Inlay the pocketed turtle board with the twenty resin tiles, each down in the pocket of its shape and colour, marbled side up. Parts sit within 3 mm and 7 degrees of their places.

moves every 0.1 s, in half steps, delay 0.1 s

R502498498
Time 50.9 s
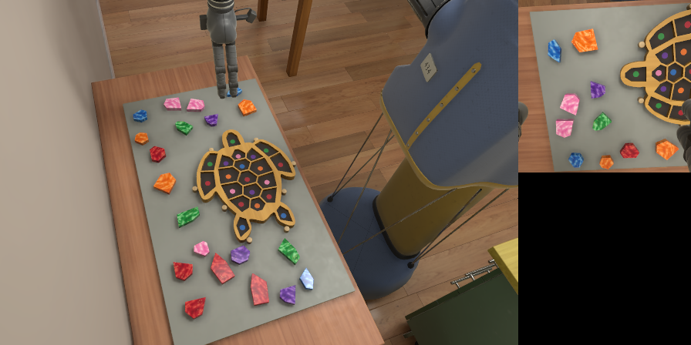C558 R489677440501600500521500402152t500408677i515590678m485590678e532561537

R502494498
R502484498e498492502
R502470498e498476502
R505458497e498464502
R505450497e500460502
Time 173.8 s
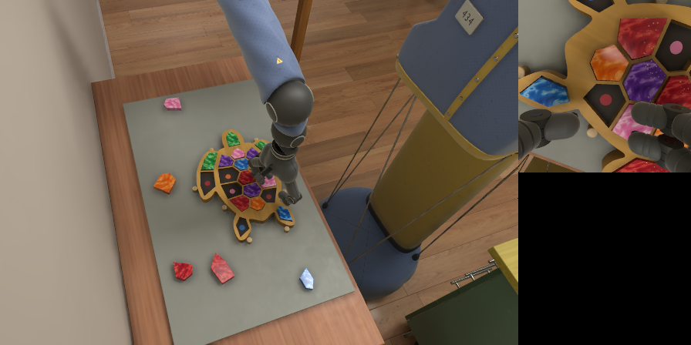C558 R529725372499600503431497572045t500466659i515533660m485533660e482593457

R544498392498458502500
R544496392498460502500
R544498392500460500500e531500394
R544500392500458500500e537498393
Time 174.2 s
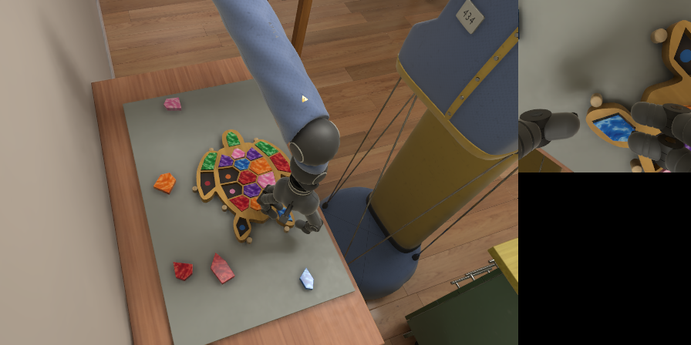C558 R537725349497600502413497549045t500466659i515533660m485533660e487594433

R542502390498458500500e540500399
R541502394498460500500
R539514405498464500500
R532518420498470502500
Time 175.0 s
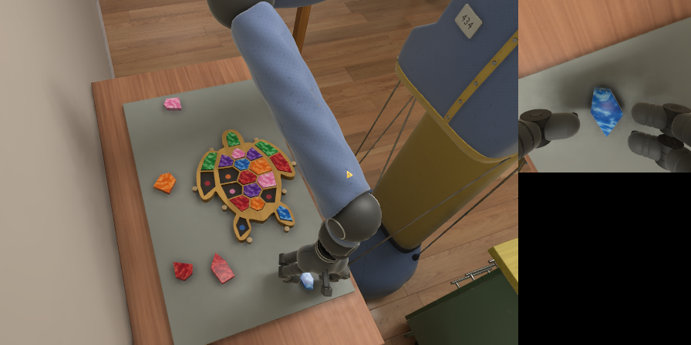C558 R549733316497600501400497506045t500466659i515533660m485533660e502596398

R504516501
R504506501500500500500
hold
hold
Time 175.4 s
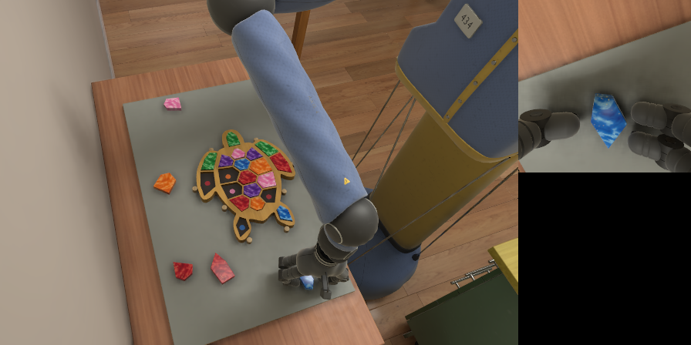C558 R550736316497600501400497506045t500466659i515533660m485533660e502599397

R498496500t500506500i500495500m500495500
R496496499t500507500
R498496500i500495500m500495500
Rt500504500i500495500m500495500
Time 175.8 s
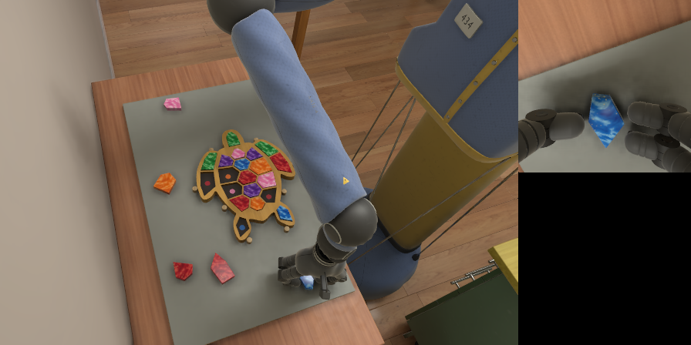C558 R549736316497600501400497506036t500471659i515529660m485529660e502599397

Ri500495500m500495500
R502498500t500502500i500495500m500495500
Rt500502500i500495500m500495500
Rt500503500i500495500m500495500
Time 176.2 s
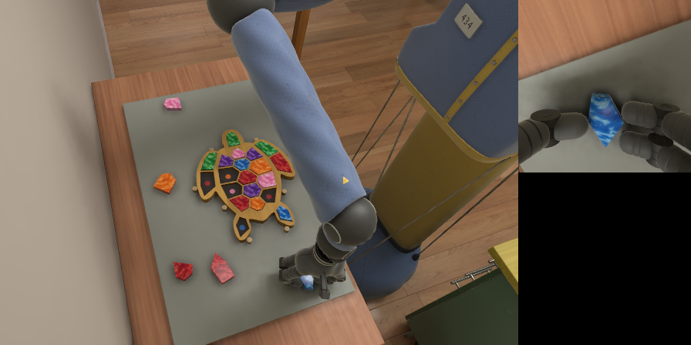C558 R549735316497600501400497506027t500474659i515524660m485524660e502599397

Rt500503500i500495500m500495500
Rt500504500i500495500m500495500
Rt500500499i500499499m500499499
R502496498t500502498i500498498m500498498
R502486498t500503497i500497497m500497497
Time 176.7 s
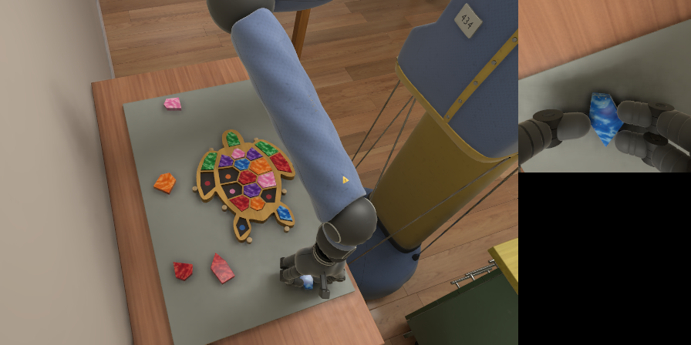C558 R549735316497600501400497506022t500475660i515521661m485521661e502599397

R502472500500502500500t500504498i500496498m500496498
R497460506500514500500
R490456510500530500500
R478462519500552500500
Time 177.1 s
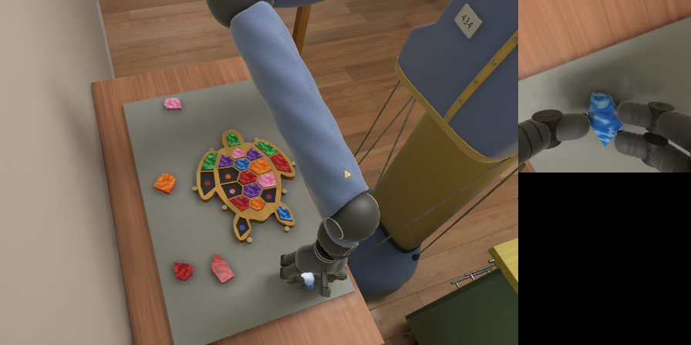C558 R549731316497600501401497510022t500475659i515520660m485520660e501596399

R467472525500574500500
R462484530500590500500
R460494531500596500500
R460498533500598500500
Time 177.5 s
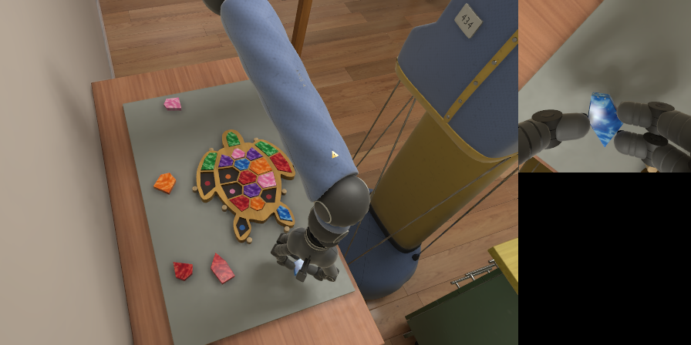C558 R542725321498600502417497556022t500475659i515520660m485520660e497597407

R460498531500596500500e481490539
R460498533502596500500e484486536
R460496533502598500500
R461500534500598500500e480502545
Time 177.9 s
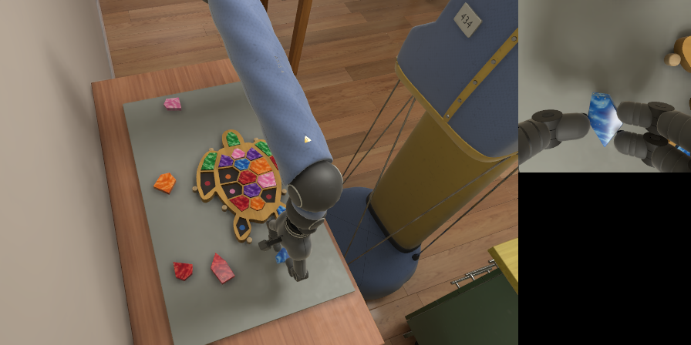C558 R533724328499600503473497596022t500475659i515520660m485520660e492597416

R455498535500600500500e481486547
R458498533500600500500e481504549
R460500533502598500500
R460496533502598500500e483500548
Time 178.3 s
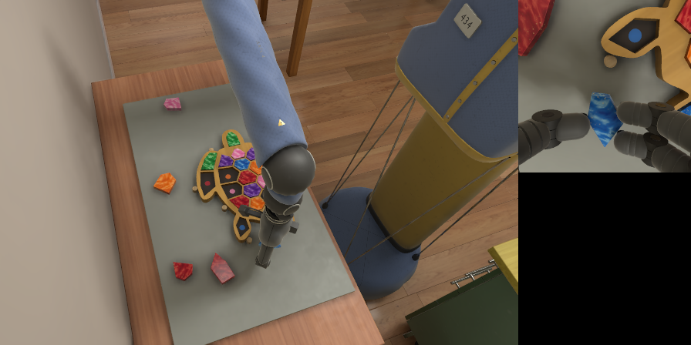C558 R524725336502600503543497590022t500475659i515520660m485520660e488598427

R460498533500600500500e485488548
R458498533500600500500e484506554
R460502533500598500500e486530558
R464506530500588500500e489528551
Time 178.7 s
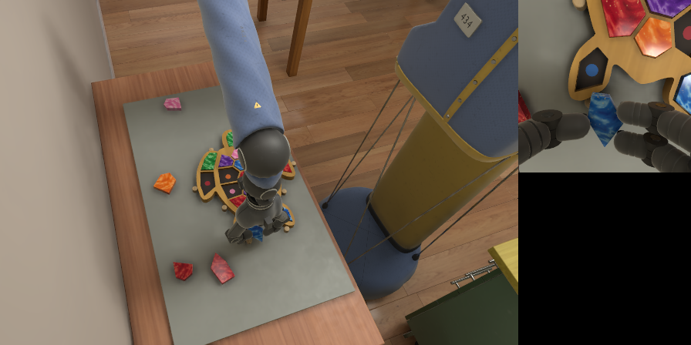C558 R515725343504600502592496539022t500475659i515520660m485520660e485598438

R469506525500574502500
R479510517500554500500e495488517
R488512510500536500500
R495502503
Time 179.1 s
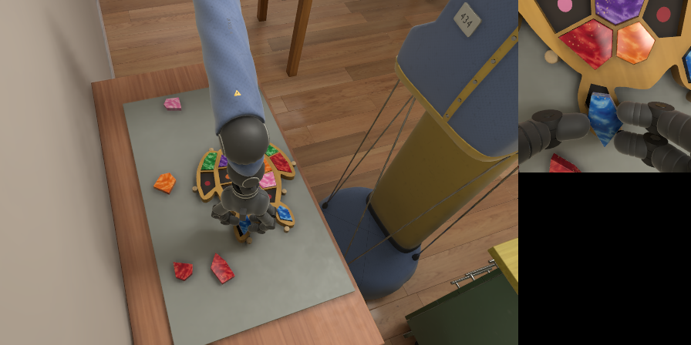C558 R508727348504600500599496486022t500475659i515520660m485520660e483601447

R502500502502504500500
hold
hold
hold
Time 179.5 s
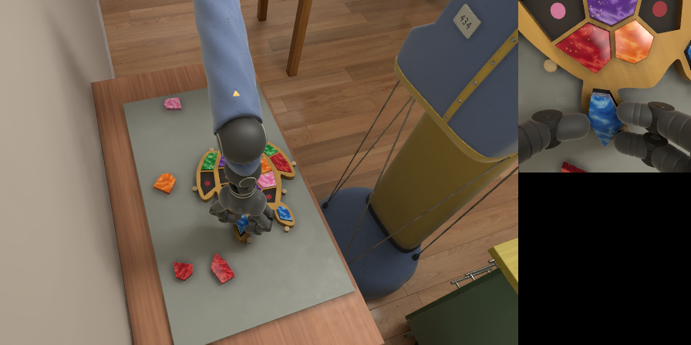C558 R507728349504600500598496478022t500475659i515520660m485520660e483600447

R504502499500500502500
R504506499
R504510501
R502510500
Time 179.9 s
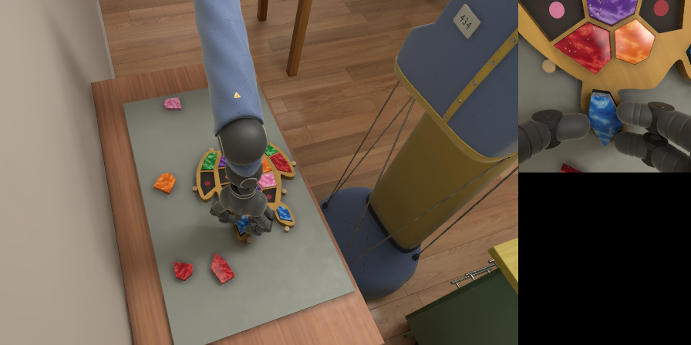C558 R507729349503600500598497478022t500475659i515520660m485520660e483601447

R502510498
R502508498
R504508499
R504508499
